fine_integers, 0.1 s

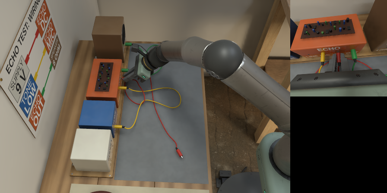R 635 -334 55, 71 -1 -70, -1 -100 0, 11. Camera 490 458 1013, 5 -59 -81, -100 -6 -3
63505,-33355,5528,28959,-212,12120,1109

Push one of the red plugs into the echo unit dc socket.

63713,-33384,5518,28927,-226,12165,0
